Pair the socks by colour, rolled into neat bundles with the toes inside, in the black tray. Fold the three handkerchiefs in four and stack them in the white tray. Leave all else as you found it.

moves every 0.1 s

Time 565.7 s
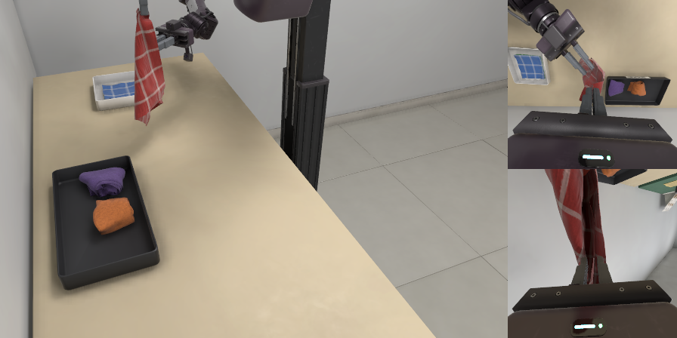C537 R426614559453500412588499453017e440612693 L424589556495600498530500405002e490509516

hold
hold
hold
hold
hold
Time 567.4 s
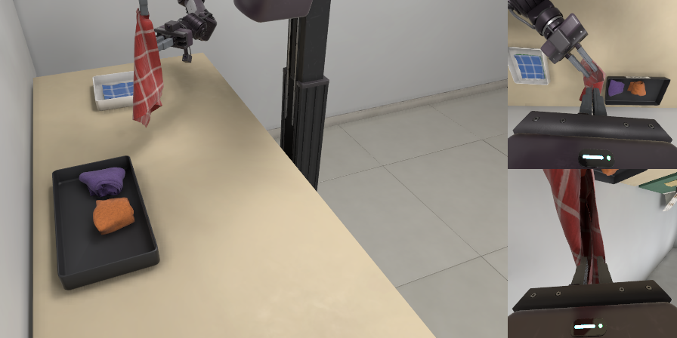C537 R425614556453500412588499453017e440613691 L424589556495600498530500405002e490509516

R498501493500500500494
R497502493
R497503494
R499502496
hold
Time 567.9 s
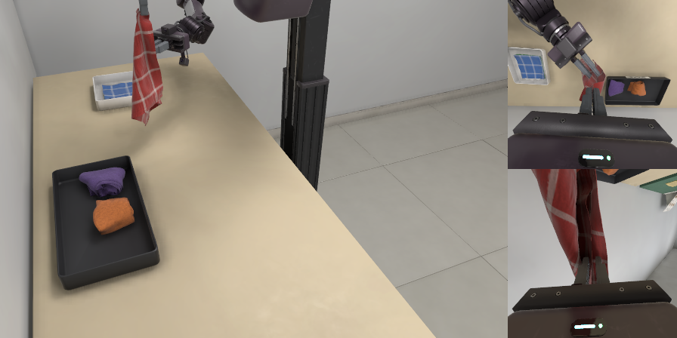C537 R423615552453500412588500453011e439614687 L424589556495600498530500405002e490509516

hold
hold
hold
hold
hold
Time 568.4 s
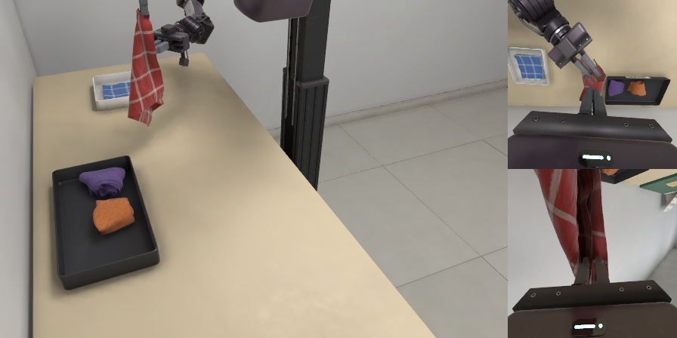C537 R423615552453500412588500453011e439614687 L424589556495600498530500405002e490509516

hold
hold
hold
hold
hold
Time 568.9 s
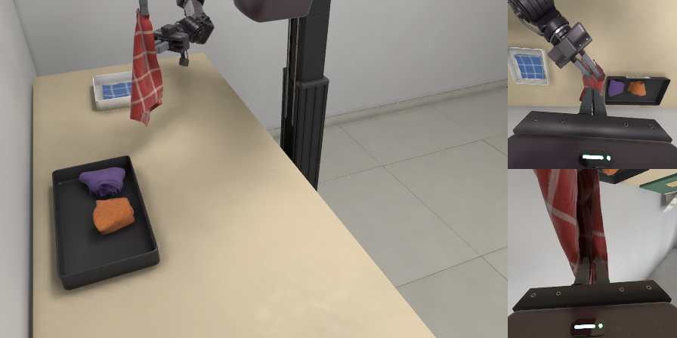C537 R423615552453500412588500453011e439614687 L424589556495600498530500405002e490509516

hold
hold
hold
hold
hold
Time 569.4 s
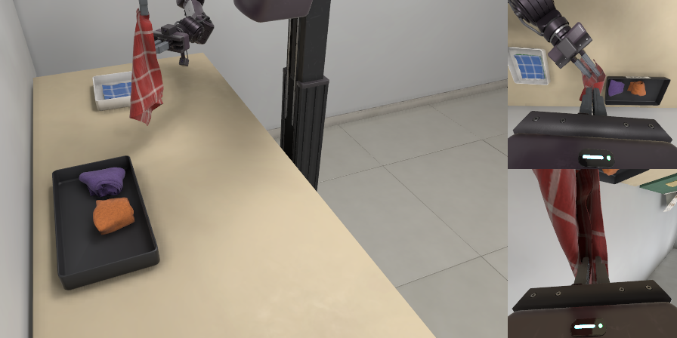C537 R423615552453500412588500453011e439614687 L424589556495600498530500405002e490509516

hold
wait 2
R501506500
R501513500
R501515500e500501498
R501515500
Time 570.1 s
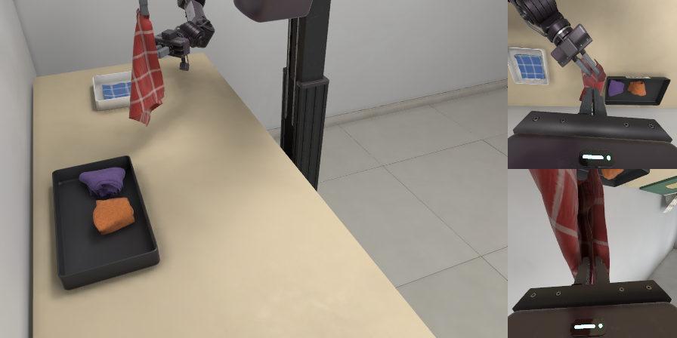C537 R423619552453500412588500453011e440615687 L424589556495600498530500405002e490509516

R501515500
R501516500
R501515500
R501515500
R501515500
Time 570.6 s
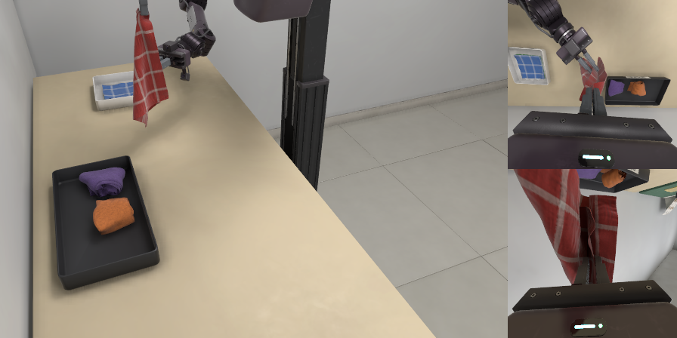C537 R423629552453500412588500453011e442617686 L424589556495600498530500405002e490509516

R501515500
R500515500
R500514500
R501508500
hold
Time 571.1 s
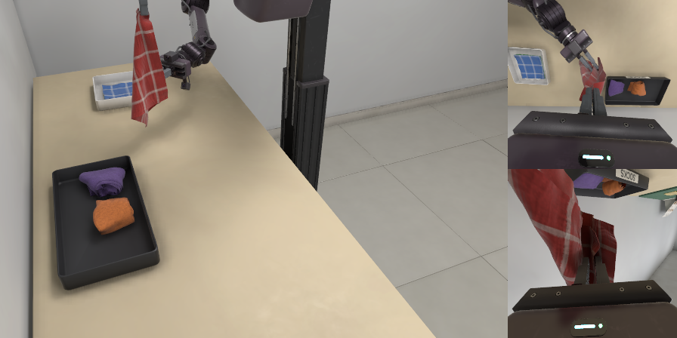C537 R422636552453500412588500453011e444619685 L424589556495600498530500405002e490509516

hold
hold
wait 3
R501500500
hold
R501502500501500500500
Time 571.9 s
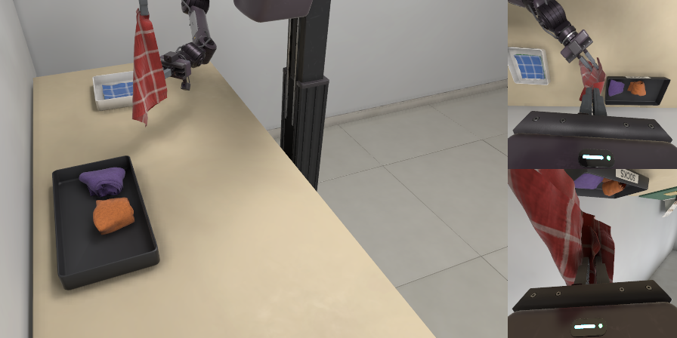C537 R422636552453500412588500453011e444619685 L424589556495600498530500405002e490509516

R501506499503500499500e496498497
R501509498504500498500
R501511498504500498500
R501511498504500498500
R501511498504500498500
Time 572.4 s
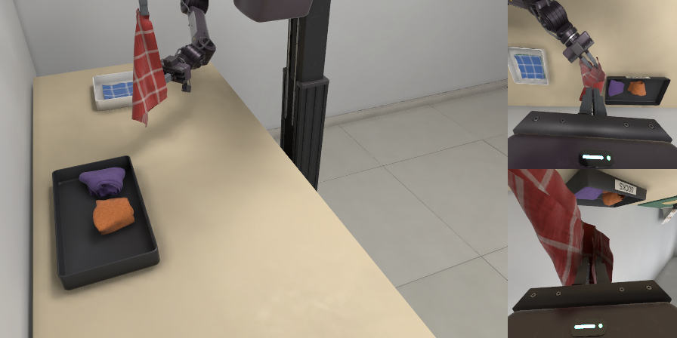C537 R422641551453507412588500453011e443618684 L424589556495600498530500405002e490509516

R501511499504500498500
R500511500504500498500
R500509500503500498500
hold
R501500500
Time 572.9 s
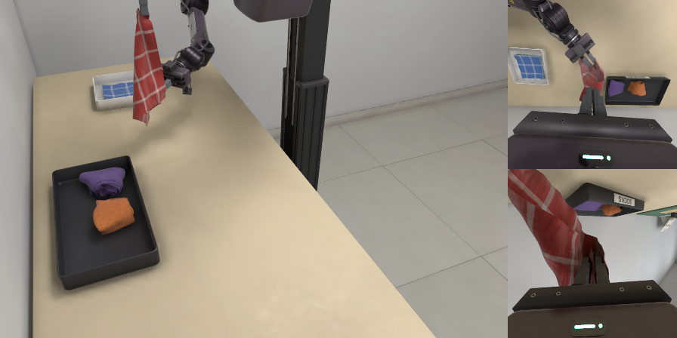C537 R422647550453514413588500453011e443619683 L424589556495600498530500405002e490509516

hold
hold
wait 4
R501502501
R501505500500500500497
hold
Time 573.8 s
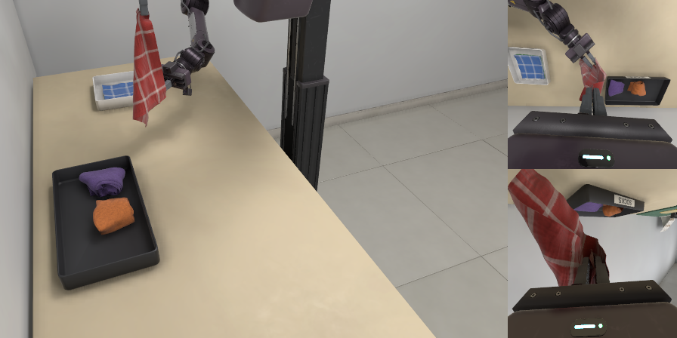C537 R422648550453514413588500453011e444619683 L424589556495600498530500405002e490509516

R501500501500500500497
R501499501
hold
hold
R501500500500500500497
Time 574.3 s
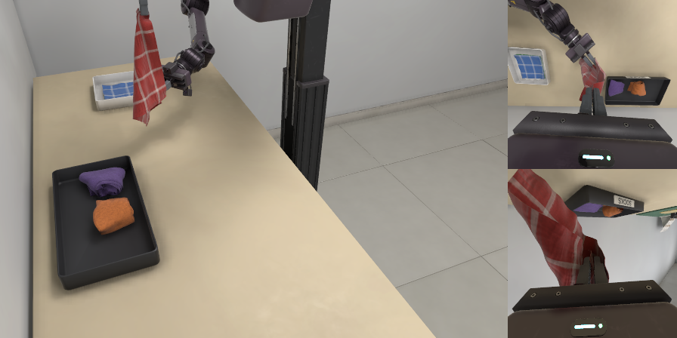C537 R422648550453514413588500453006e444619683 L424589556495600498530500405002e490509516

hold
hold
R501499501
R501499501500500500497
hold
hold
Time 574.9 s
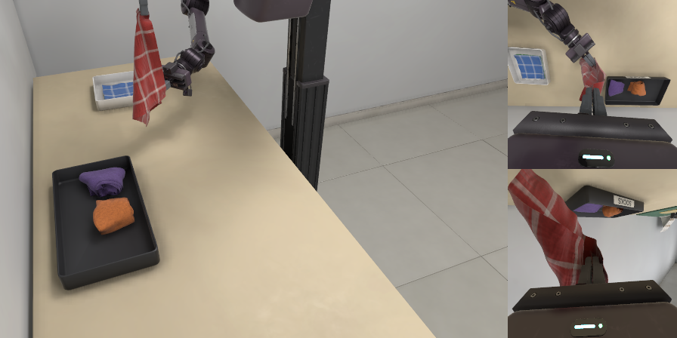C537 R422648550453514413588500453002e444619683 L424589556495600498530500405002e490509516

R498497506504498500504 L502498496500505500500
R494496512509496500500 L503496492500510500500
R493495514510494500500 L503495491500512500500e507496499
R493494514510494499500 L503496491500513500500
R493494514511495499500e483477515 L503497491500513500500
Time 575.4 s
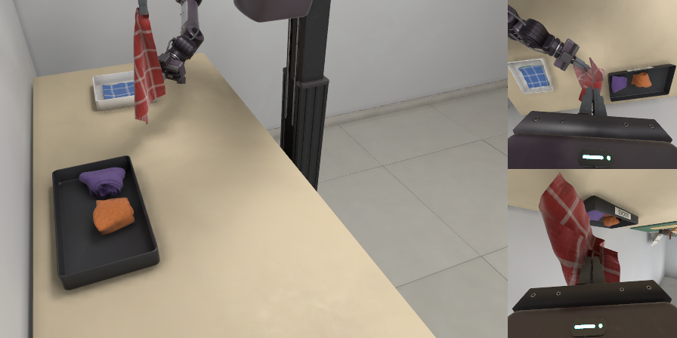C537 R418646556461529413592506461002e438611691 L425587551495600500511500401002e493508515

R493494513511495500500e484477513 L503498490499512500500
R493494513510494500500 L502499490499512500500
R494493513510494499500 L502500490500512500500
R494492513510495499500 L503500491500512500500
R494492513510495499500 L503500491500513500500
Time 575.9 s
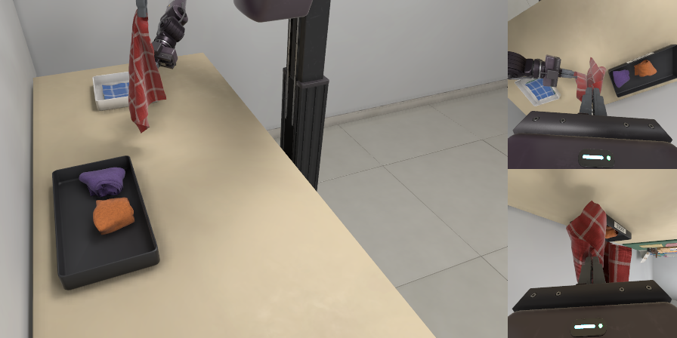C537 R414642563469546416595512472002e431600698 L425588546495600500487500401002e496508513

R494493513511494500500 L503500491500513500500
R494492513511494500500 L502501491500512500500
R494492512511495499500 L502502491499512500500
R494492512510495499500 L502503491499512500500e502498501
R494492512510494499500 L502504491500512500500
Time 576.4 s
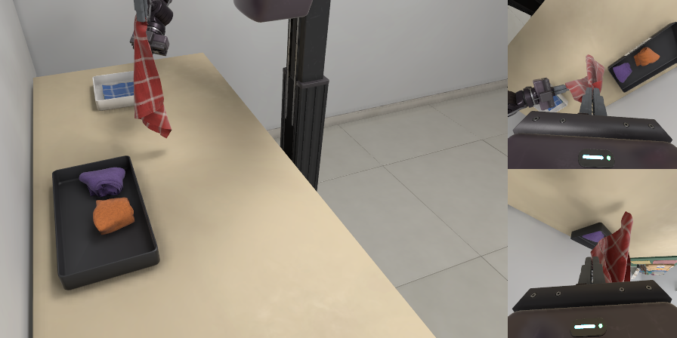C537 R410638570478562424598515484002e426590700 L426589541496600501464499407002e499508512

R495492513511494499500 L502505492500512500500
R495491512511495500500 L502506492500512500500
R495491511511495500500 L502507492500512500500
R495491511511495499500 L501508493500513500500
R495491511511495499500 L501509493500513500500
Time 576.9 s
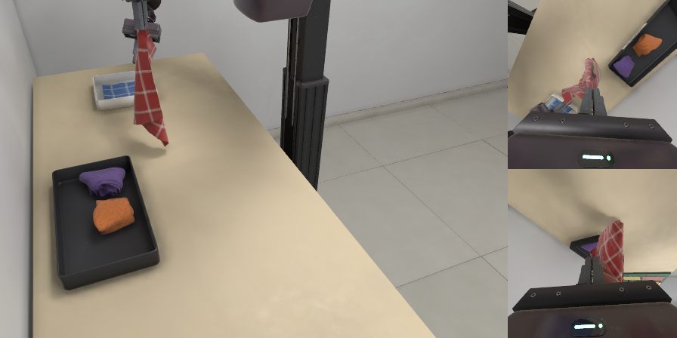C537 R407634577486576437599516497002e421582696 L426593536496600502442500418002e499509510

R495491510510495499500 L501509493500512500500
R496490510510494500500 L501509494500512500500
R496490510511494500500 L501511495500512500500
R496490510511495499500e489483484 L501512495500512500500e493509496
R496491509510495499500e490483483 L500512495500512500500e493509496
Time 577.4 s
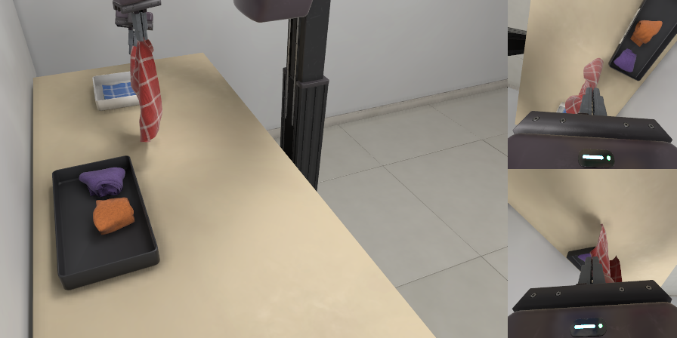C537 R403628582493587452598514510002e415574690 L425600533497600503425500434002e498512508

R496490508510495500500e491481483 L500512495500512500500e493507498
R497490508511495500500e491476482 L500513496499513500500e492509496
R497490508511495499500e492473481 L500514496499513500500e491512494
R497490507510495499500e493473481 L500514497500512500500e491511496
R497490507510494499500e495474481 L499515498500511500500e491512496
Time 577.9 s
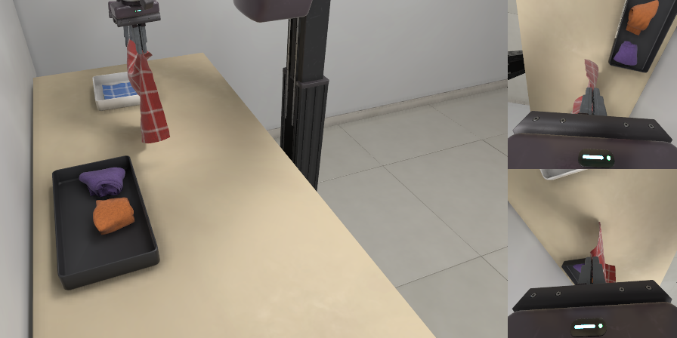C537 R401623586498595470597509522002e411561681 L425607531499600503411500454002e495516506

R498489506510494500500e496474479 L498515498500508500500e490514495
R498489506510495500500e498472478 L498515499500504500500
R498490505511495499500e499474477 L499516500500503501500
R498490505511495499500e500477475 L499517500500503501500
R498489505510495500500e503472475 L498516500500503500500
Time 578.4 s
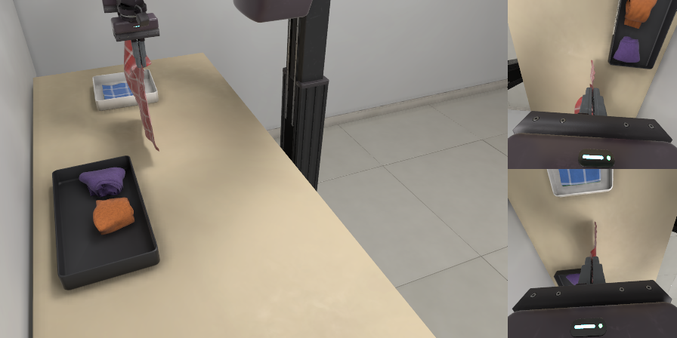C537 R399618589501599489594503533002e410547670 L423617530498600503408500461002e492522504

R498490504509495500500e505471476 L498515500500502500500e489512499
R499494503506497500500e504483483 L499509500e493511498
L501503500
R501499502 L502500501500501500500
hold
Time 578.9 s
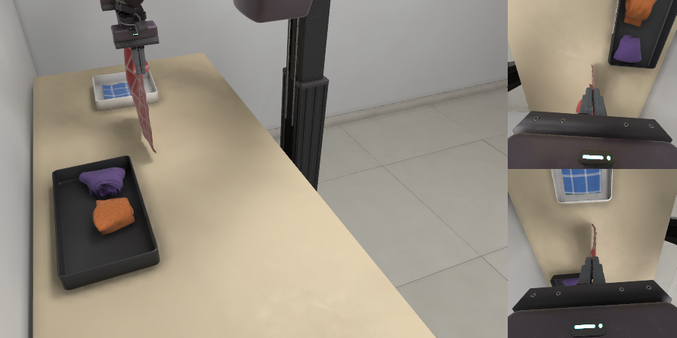C537 R398616590501600497593500537002e412539664 L422621529499600504407500463002e490525503

hold
hold
L501499501
hold
L501499502
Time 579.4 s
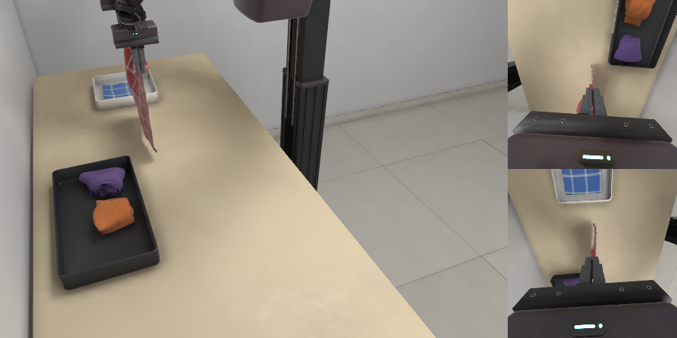C537 R398616590501600497593500537002e412539664 L422620530499600504407500463002e490525503

R502499501
hold
hold
hold
hold
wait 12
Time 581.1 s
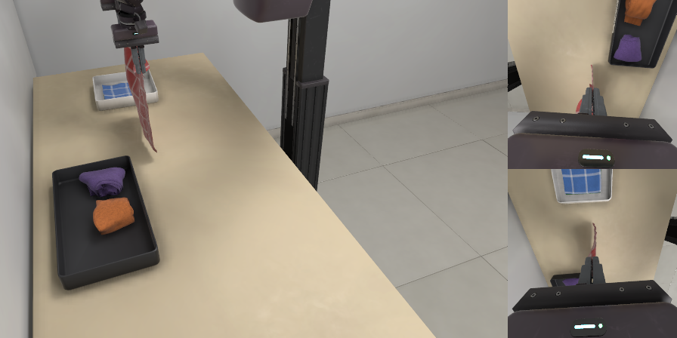C537 R398616590501600497593500537002e412539664 L422620530499600504407500463002e490525503

R501501502 L501499500
R500503503e501496498 L502500499
R500504504e502493499 L502500498
R500503503e501496499 L502500498
R501503503e501497499 L502500498
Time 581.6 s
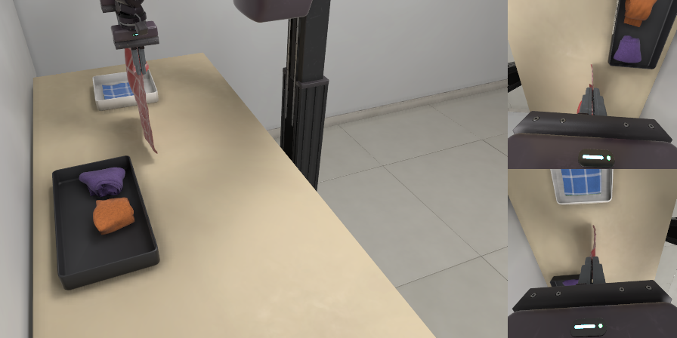C537 R398618591501600497593500537002e413537665 L423621529499600504407500463002e491525502

R501503503e501497498 L502500499
R500503503e501497498 L502499499
R500503503e501497498 L502499499
Re501498498
R501500502
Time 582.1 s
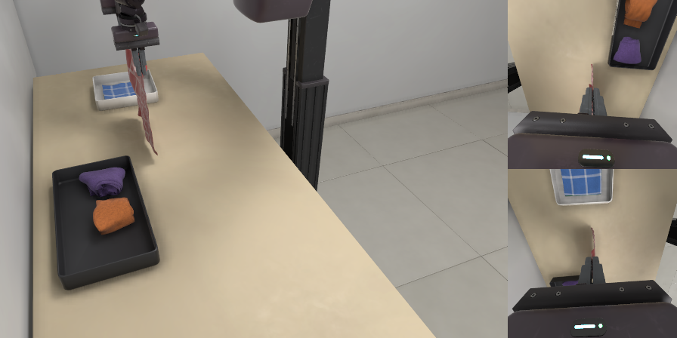C537 R397619592501600497593500537002e413535665 L423621528499600503407500463002e491526502

L501499500
hold
hold
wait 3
R501500501 L502501502
R504505502e500499498 L504508503
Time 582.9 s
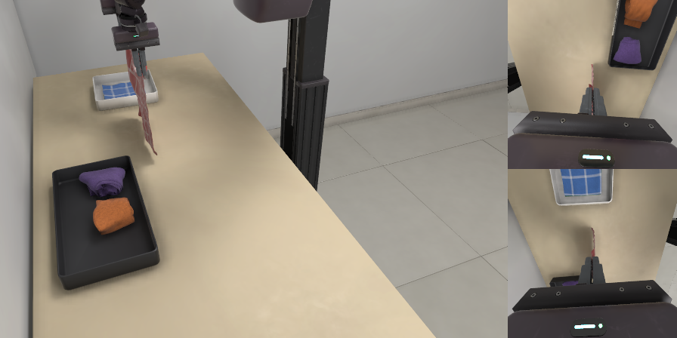C537 R398620592501600497593500537002e413535665 L423622528499600504407500463002e491526502

R508510505 L508514505e496511496
R514510507 L513515507e500516491
R519510510 L518513508
R524510511 L522511510
R526511512 L523511511
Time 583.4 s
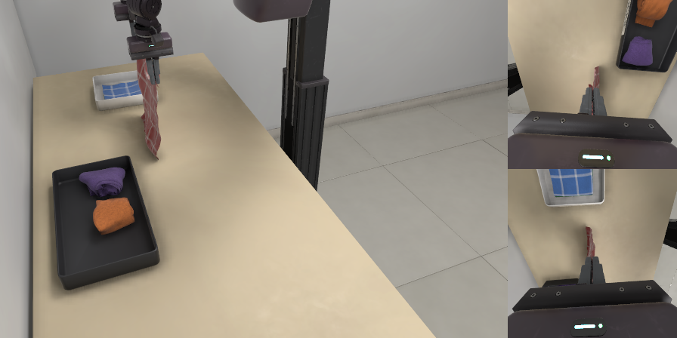C537 R407626596501600497593500537002e413537670 L432630532499600503407500463002e494531497

R524512511 L521513510
R521514510 L519515509
R518516508 L518516508
R517517508e499505501 L516517507
R517517508e499506501 L516517508
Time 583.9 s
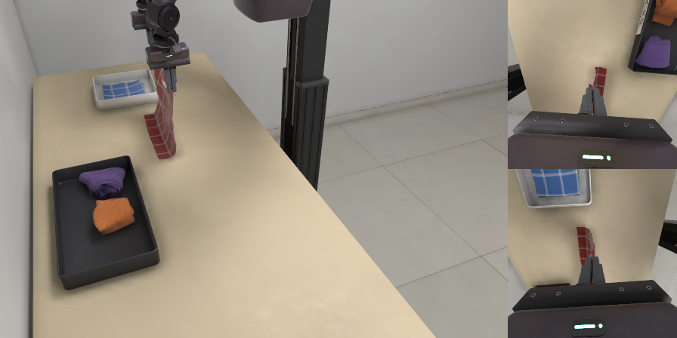C537 R417634601501600497593500537002e412540673 L441638536499600503407500463002e496536494

R517517508 L516517508
R518518509 L516518507e500517495
R518519508 L516519508e499518495
R517519508 L516518508e499513497
R518519508 L517518507e501515496
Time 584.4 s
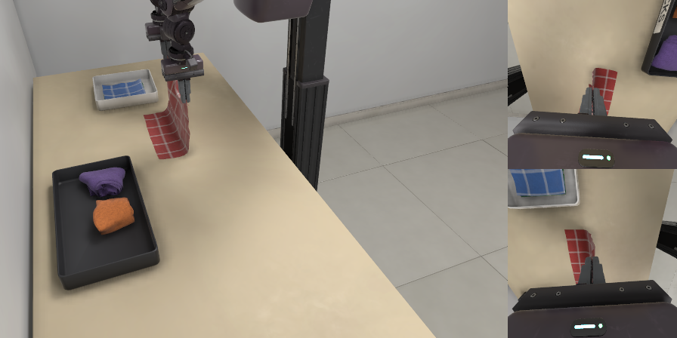C537 R426644605501600497593500537002e411546673 L449648540499600503407500463002e497543492

R519518509 L518518508e502520495
R520518509 L519517508e501517497
R521520509 L519518508e500516498
R521520509 L520519509e504521496
R521520509 L520519509e503521497
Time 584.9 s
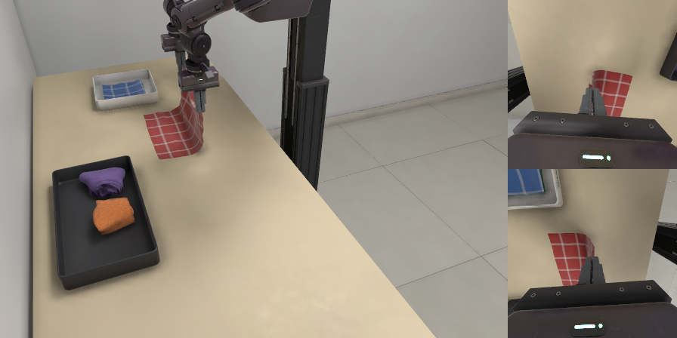C537 R437657610501600497593500537002e410553672 L460660544499600503407500463002e499553490

R521520509 L520518509
R522519510 L520517509
R522519510 L521517509
R521518510 L520516509
R521517509 L520516509e504518500
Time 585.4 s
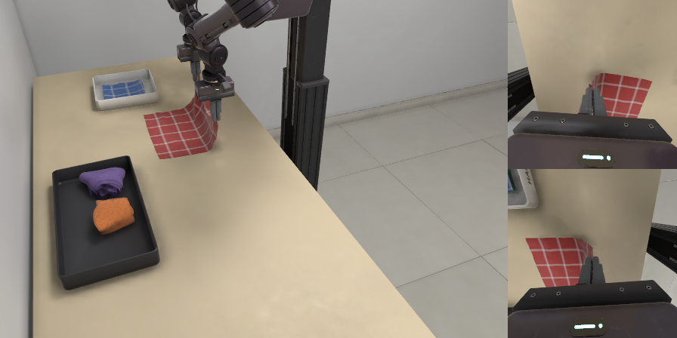C537 R449667615501600497593500537002e409561669 L471669549499600503407500463002e499561489

R521515509 L520515509e505519500
R521514509 L520513508e505515500
R521514509 L520512508e506514500
R521514509 L520512509e509518500
R520513509 L520512509
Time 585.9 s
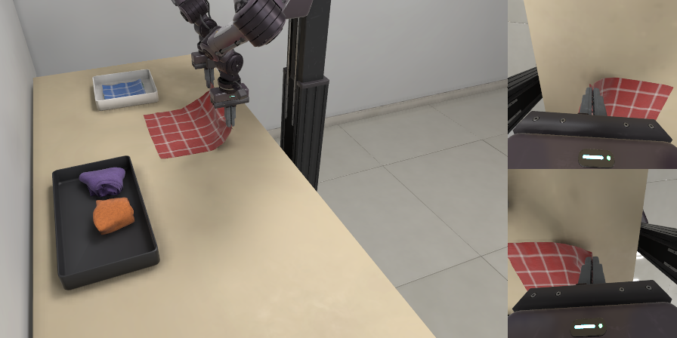C537 R459675619501600497593500537002e410570666 L481676553499600503407500463002e503571489

R520513509 L520512509
R520512508 L520511509e507513501
R519510508 L518509508e511514500
R512506505e503511502 L511505505e508510500
L504501502
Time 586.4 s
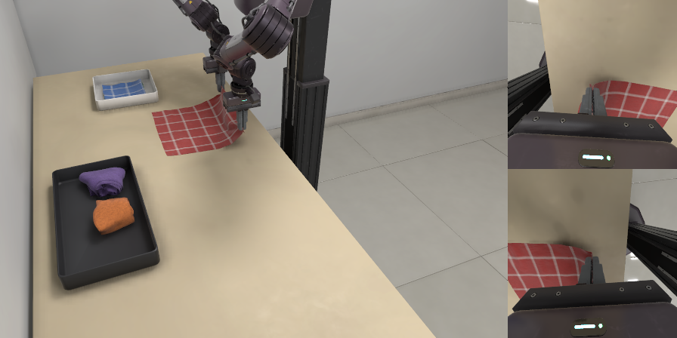C537 R469681623501600497593500537002e412579664 L490682557499600503407500463002e508578489

hold
hold
R500499501
hold
hold
R500499502
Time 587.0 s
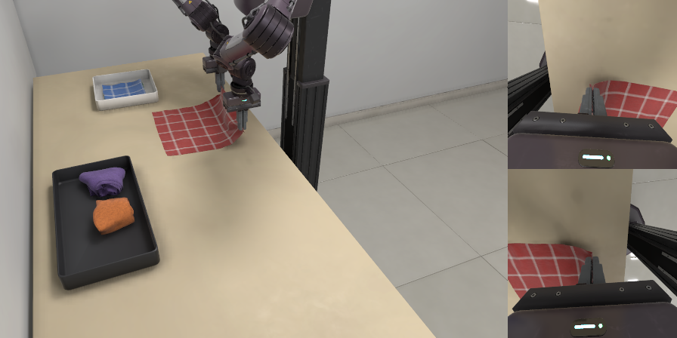C537 R468681623501600497593500537002e412579664 L490682557499600504407500463002e508578489

hold
hold
hold
hold
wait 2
R496492499500500499500 L497493499500500499500
